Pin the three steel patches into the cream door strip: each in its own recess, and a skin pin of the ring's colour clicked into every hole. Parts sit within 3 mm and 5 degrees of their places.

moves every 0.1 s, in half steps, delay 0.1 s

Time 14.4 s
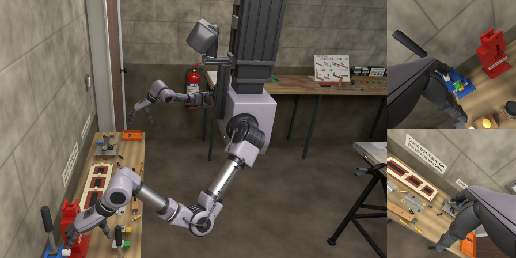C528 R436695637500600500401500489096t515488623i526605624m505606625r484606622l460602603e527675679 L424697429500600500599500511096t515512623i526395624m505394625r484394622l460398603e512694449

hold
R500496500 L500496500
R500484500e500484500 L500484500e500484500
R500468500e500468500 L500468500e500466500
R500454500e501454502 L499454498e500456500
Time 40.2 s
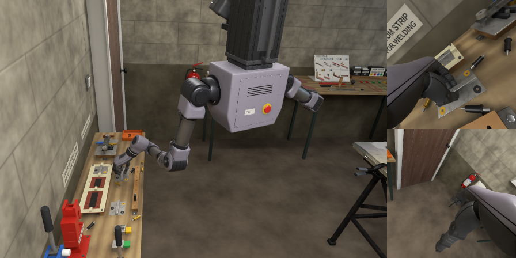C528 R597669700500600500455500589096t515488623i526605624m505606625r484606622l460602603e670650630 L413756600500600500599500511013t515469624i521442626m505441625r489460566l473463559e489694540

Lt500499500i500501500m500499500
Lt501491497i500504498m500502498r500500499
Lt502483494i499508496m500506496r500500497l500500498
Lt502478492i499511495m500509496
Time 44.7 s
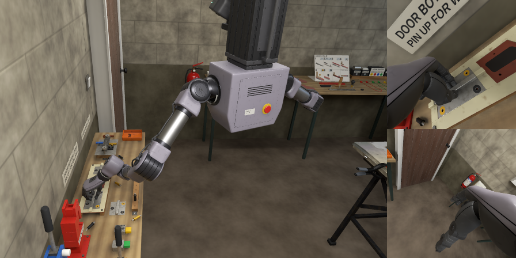C528 R597669700500600500455500589096t515488623i526605624m505606625r484606622l460602603e670650630 L390751539498600498599502511008t515466624i521443625m505443625r488457556l472460551e465666488

hold
L500498498
hold
hold
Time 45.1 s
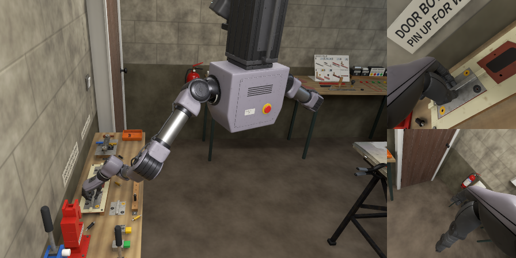C528 R597669700500600500455500589096t515488623i526605624m505606625r484606622l460602603e670650630 L390751539498600499599502511008t515466624i521443625m505443625r488457556l472460551e464665487

Lt503485495i499510496m500507497
Lt501495499i500503499m500502499
Lt500501500i500499500m500499500
hold
Li500499500m500499500
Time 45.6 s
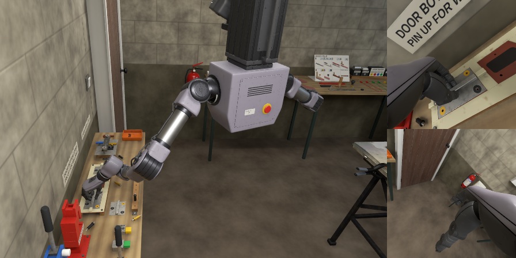C528 R597669700500600500455500589096t515488623i526605624m505606625r484606622l460602603e670650630 L390751539498600499599502511011t515468624i521442626m505442625r488457556l472460551e464665487

Lt500500499i500499500m500499500
Lt500501500i500498500m500498500
Lt500501500i500499500
hold
L500502500i500498500m500499500r500501502l500501502
Lt500499500m500499500r500501505l500501504
L500500500m500499500r500501505l500501505
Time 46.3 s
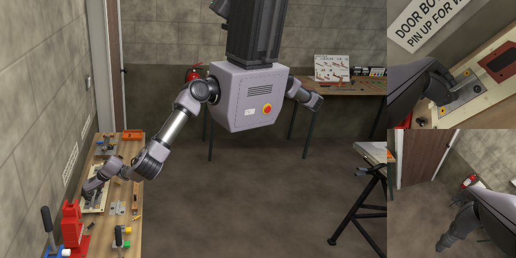C528 R597669700500600500455500589096t515488623i526605624m505606625r484606622l460602603e670650630 L390751539498600499599502511015t515469624i522439626m505439625r488458557l472461552e464665487

Lr500501505l500501505
L500496500t500501500i500498500m500497500r500501504
L507480497t500505500i501494500m500494500r500501504l500501502
L517466495t500507500i501493500m500493500l500501502
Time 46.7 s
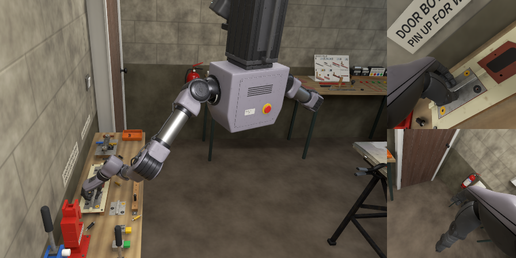C528 R597669700500600500455500589096t515488623i526605624m505606625r484606622l460602603e670650630 L390750539498600499599502511017t515469624i522437626m505437625r489459563l473462558e464665487

L544474489
L574490484500500498500r500500501l500500501
L578498482i500499500m500499500
L568498483502500498500
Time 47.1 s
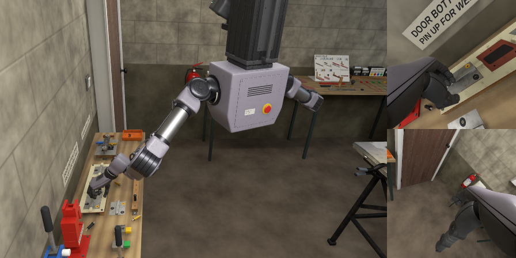C528 R597669700500600500455500589096t515488623i526605624m505606625r484606622l460602603e670650630 L400745537499600499599502511029t515475624i522431626m505431625r489460565l473463559e463656479

L572498483
L578500480
L561514486500500498500
L534526493
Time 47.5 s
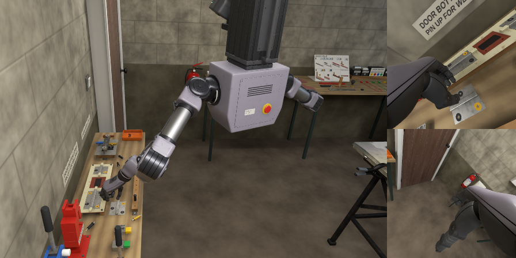C528 R597669700500600500455500589096t515488623i526605624m505606625r484606622l460602603e670650630 L418745532499600500599501511030t515476624i522431626m505431625r489460566l473463559e470653472

L514520498
L504506501
hold
hold
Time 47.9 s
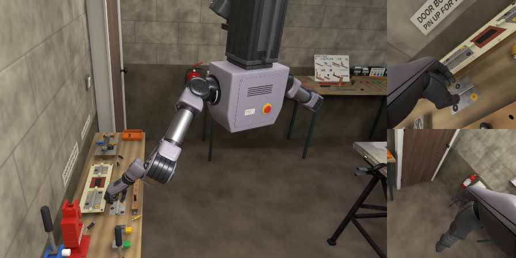C528 R597669700500600500455500589096t515488623i526605624m505606625r484606622l460602603e670650630 L420748532500600500599500511030t515476624i522431626m505431625r489460566l473463559e477658472

hold
L498518500
L498536498
L500538500
L500528500
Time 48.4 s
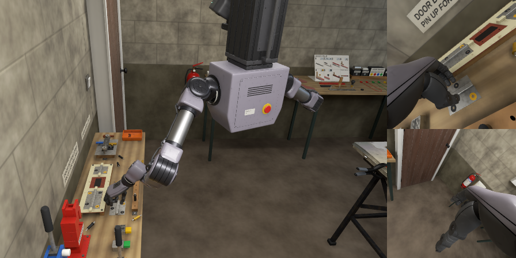C528 R597669700500600500455500589096t515488623i526605624m505606625r484606622l460602603e670650630 L420752532500600500599500511030t515476624i522431626m505431625r489460566l473463559e480661474

L500516500
hold
hold
hold
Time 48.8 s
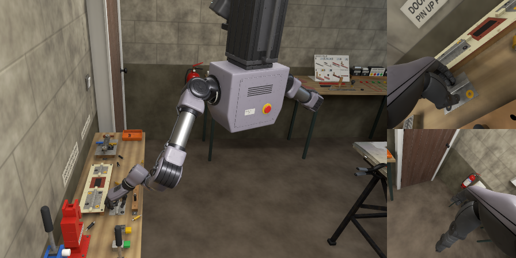C528 R597669700500600500455500589096t515488623i526605624m505606625r484606622l460602603e670650630 L420756532500600500599500511030t515476624i522431626m505431625r489460566l473463559e483665476

Lt500499500i500502500m500501500
Lt500496500i499506500m500505500
hold
Lt500496500i499506500m500505500
Lt500497500i499506500m500505500
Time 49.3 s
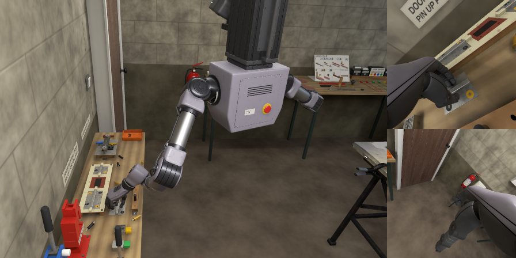C528 R597669700500600500455500589096t515488623i526605624m505606625r484606622l460602603e670650630 L420756532500600500599500511021t515472624i522436626m505435625r489460566l473463559e483665476

Lt500497500i499506499m500505500
Lt500497500i499506499m500505500
Lt500496500i499505500m500505500
Lt500496500i500502500m500505500
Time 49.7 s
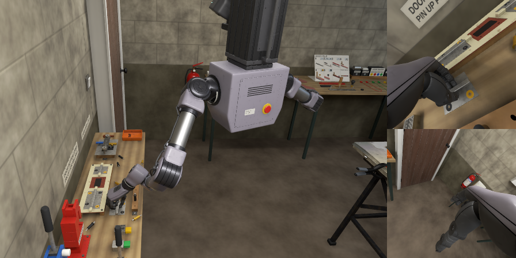C528 R597669700500600500455500589096t515488623i526605624m505606625r484606622l460602603e670650630 L420756532500600500599500511012t515469624i521443625m505441625r489460566l473463559e483665476

Lt500501500i500499500m500505500
Lt501495499i500504499m500502499
Lt501487496i499508498m500505497r500500498l500500498
Lt502479493i499511496m500507495r500500497
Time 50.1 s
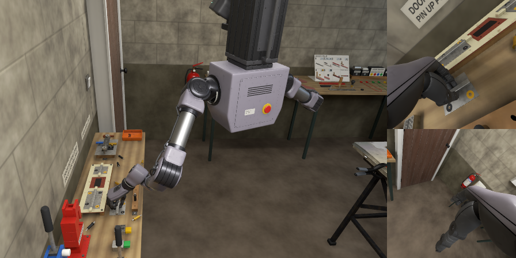C528 R597669700500600500455500589096t515488623i526605624m505606625r484606622l460602603e670650630 L420756532500600500599500511010t515469625i521444626m505444626r489460566l473463559e483665476

Lt502478492i499511495m500509495l500500497
Lt503478492i499512495r500500497
Lm500509496r500500497l500500498
Ll500500498
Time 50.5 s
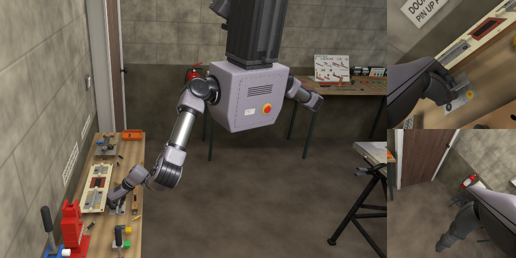C528 R597669700500600500455500589096t515488623i526605624m505606625r484606622l460602603e670650630 L420756532500600500599500511008t514467624i521445625m505444625r489460562l473462556e483665476

Lr500500497l500500498
hold
L500496500r500499497l500499498
L498476502
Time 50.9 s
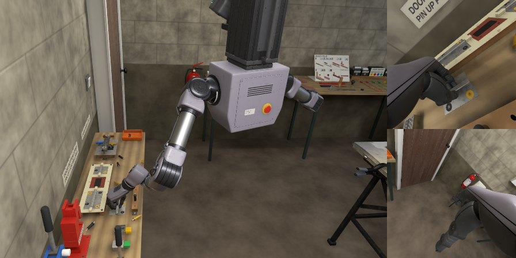C528 R597669700500600500455500589096t515488623i526605624m505606625r484606622l460602603e670650630 L420756532500600500599500511008t514467624i521445625m505444625r489460559l473463554e483665476

L493456507
L474456532495500505500r500499499l500499499
L456468558490500509500
L443480576490500509500
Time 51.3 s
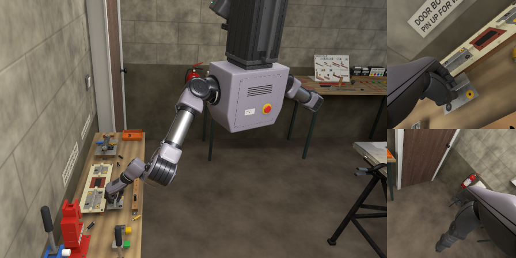C528 R597669700500600500455500589096t515488623i526605624m505606625r484606622l460602603e670650630 L418749534498600498599502511008t515467624i521444625m505444625r488459557l473461552e478662475

L439486573489500508500r500499499l500499499
L444488570489498506500
L449488565491498503500
L448488560492500501500
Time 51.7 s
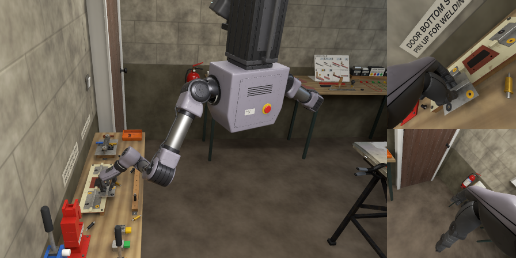C528 R597669700500600500455500589096t515488623i526605624m505606625r484606622l460602603e670650630 L404745552493599490599509512008t515467624i521444625m505444625r488457556l472460551e476675491

L444488568492500501500
L439488575492500499500
L442488572490500496500
L455496551492502497500
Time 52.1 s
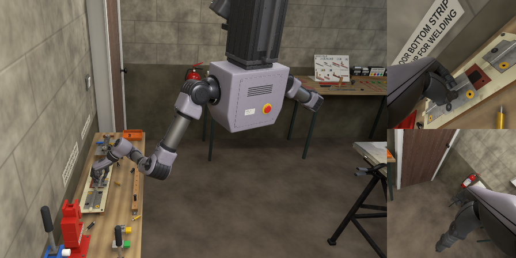C528 R597669700500600500455500589096t515488623i526605624m505606625r484606622l460602603e669650630 L391743566494598483599508511008t515467624i521444625m505444625r488457555l472460551e471684511

L472506534
L488508514498500500500
hold
L500500500
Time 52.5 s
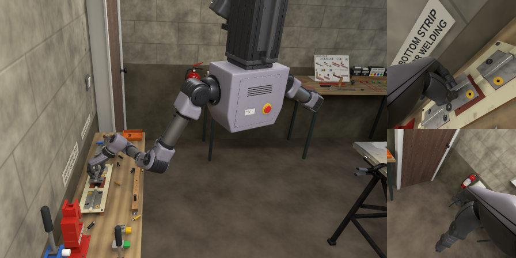C528 R597669700500600500455500589096t515488623i526605624m505606625r484606622l460602603e670650630 L386744573496598480599507510008t515467624i521444625m505444625r488457555l472460551e468686524

hold
hold
hold
L500508498502502500500
L500518498504502501500
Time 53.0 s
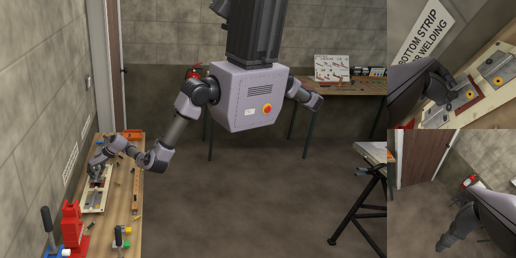C528 R597669700500600500455500589096t515488623i526605624m505606625r484606622l460602603e670650630 L386744573495598480599507510008t515467624i521444625m505444625r488457555l472460551e468686525

L500520498
L502516502
L503510507
L505504507
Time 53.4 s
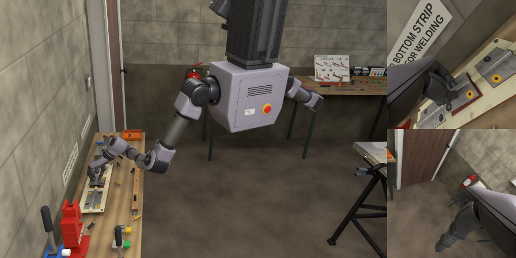C528 R597669700500600500455500589096t515488623i526605624m505606625r484606622l460602603e670650630 L386747573495598482599507509008t515467624i521444625m505444625r488457555l472460551e469686525

L505500507502500500500
L503502507504500501500
L502506502512500498500
L500510500521500495500
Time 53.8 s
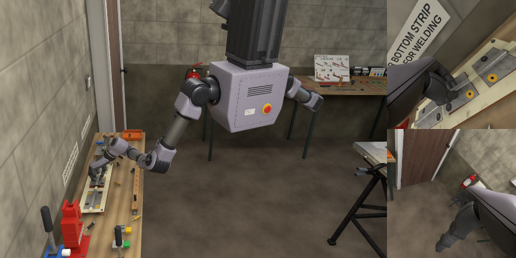C528 R597669700500600500455500589096t515488623i526605624m505606625r484606622l460602603e670650630 L387748574495598483599507510008t514467624i521444625m505444625r488457555l472460551e470687526

L500510498525500494500
L501510496523500496500
L499506496515500496500
L498502498
